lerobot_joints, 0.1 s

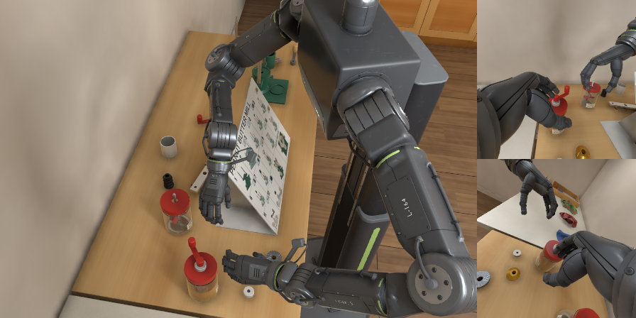R joints 46 21 -83 109 38 -54 33, 357 111 1021, -14 14 -98, 54 84 4, 42, tips 13 12 104, 18 67 105, 3 67 105, -10 68 102, -23 69 92. L joints -37 80 -18 119 48 16 50, 332 244 1030, 9 -72 -68, -98 7 -20, 52, tips 12 -6 105, 18 -71 105, 3 -70 105, -10 -71 102, -23 -73 92. Torso joints 934. Base. Camera 435 767 1972, -12 -65 -75, -99 17 0
{"right_j1.pos": 45.9, "right_j2.pos": 20.7, "right_j3.pos": -82.8, "right_j4.pos": 108.6, "right_j5.pos": 37.7, "right_j6.pos": -53.7, "right_j7.pos": 33.5, "right_grip.pos": 52, "right_thumb_x.pos": 12.7, "right_thumb_y.pos": 12.2, "right_thumb_z.pos": 104.2, "right_index_x.pos": 17.7, "right_index_y.pos": 66.5, "right_index_z.pos": 105.4, "right_middle_x.pos": 3.4, "right_middle_y.pos": 66.6, "right_middle_z.pos": 105.2, "right_ring_x.pos": -10.1, "right_ring_y.pos": 67.7, "right_ring_z.pos": 102.0, "right_little_x.pos": -23.0, "right_little_y.pos": 68.6, "right_little_z.pos": 91.6, "left_j1.pos": -37.1, "left_j2.pos": 80.4, "left_j3.pos": -18.1, "left_j4.pos": 118.6, "left_j5.pos": 48.2, "left_j6.pos": 15.8, "left_j7.pos": 50.2, "left_grip.pos": 64, "left_thumb_x.pos": 12.3, "left_thumb_y.pos": -6.1, "left_thumb_z.pos": 105.1, "left_index_x.pos": 18.0, "left_index_y.pos": -70.6, "left_index_z.pos": 104.9, "left_middle_x.pos": 3.3, "left_middle_y.pos": -70.3, "left_middle_z.pos": 105.4, "left_ring_x.pos": -10.1, "left_ring_y.pos": -71.4, "left_ring_z.pos": 101.9, "left_little_x.pos": -23.1, "left_little_y.pos": -72.8, "left_little_z.pos": 92.0, "t1.pos": 933.7, "forward.pos": 0.0, "left.pos": 0.0, "turn_left.pos": 0.0}

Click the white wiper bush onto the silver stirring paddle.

{"right_j1.pos": 50.3, "right_j2.pos": 29.9, "right_j3.pos": -80.3, "right_j4.pos": 104.9, "right_j5.pos": 60.1, "right_j6.pos": -49.1, "right_j7.pos": 21.4, "right_grip.pos": 52, "right_thumb_x.pos": 12.8, "right_thumb_y.pos": 12.1, "right_thumb_z.pos": 104.2, "right_index_x.pos": 17.7, "right_index_y.pos": 65.7, "right_index_z.pos": 105.4, "right_middle_x.pos": 3.4, "right_middle_y.pos": 66.4, "right_middle_z.pos": 105.2, "right_ring_x.pos": -10.2, "right_ring_y.pos": 68.4, "right_ring_z.pos": 102.0, "right_little_x.pos": -23.0, "right_little_y.pos": 69.3, "right_little_z.pos": 91.6, "left_j1.pos": -21.3, "left_j2.pos": 79.0, "left_j3.pos": -33.3, "left_j4.pos": 115.9, "left_j5.pos": 33.2, "left_j6.pos": 9.8, "left_j7.pos": 54.2, "left_grip.pos": 62, "left_thumb_x.pos": 12.3, "left_thumb_y.pos": -8.1, "left_thumb_z.pos": 105.1, "left_index_x.pos": 18.0, "left_index_y.pos": -70.6, "left_index_z.pos": 104.7, "left_middle_x.pos": 3.3, "left_middle_y.pos": -70.4, "left_middle_z.pos": 105.3, "left_ring_x.pos": -10.1, "left_ring_y.pos": -71.2, "left_ring_z.pos": 101.9, "left_little_x.pos": -23.2, "left_little_y.pos": -72.8, "left_little_z.pos": 92.0, "t1.pos": 933.7, "forward.pos": 0.0, "left.pos": 0.0, "turn_left.pos": 0.0}
